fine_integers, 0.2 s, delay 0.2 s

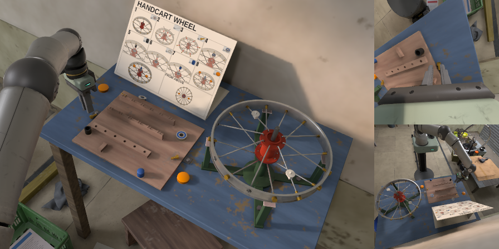R 637 272 42, -9 -25 -96, 33 91 -26, 17. Camera 37 -334 916, 61 26 -75, 48 -87 9
63739,27245,4247,-5312,-30249,4057,1679

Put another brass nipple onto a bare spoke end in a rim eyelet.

63649,27699,3606,-5006,-30266,4023,1679
